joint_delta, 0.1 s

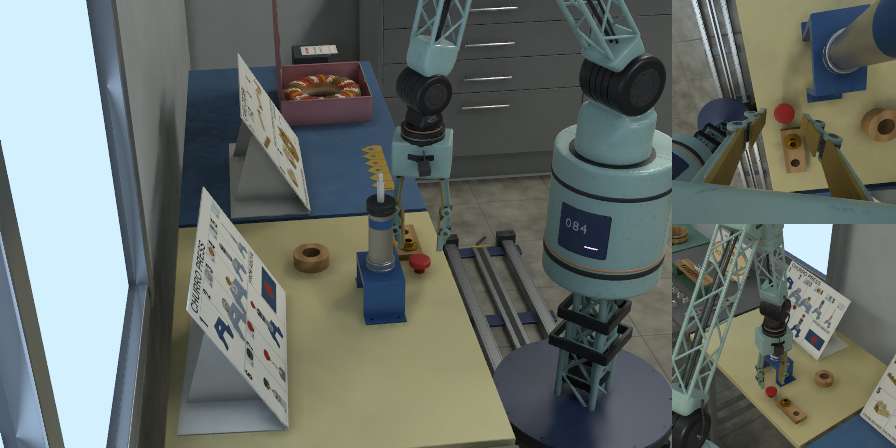R joints 22 31 135 0 14 128, 520 -200 927, -1 0 -100, 49 -87 -1, 70. Torso joints 152. Base. Camera 2008 784 1993, -67 -55 -50, -63 78 -2

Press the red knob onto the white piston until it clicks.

R500514508498471498500 B500500500
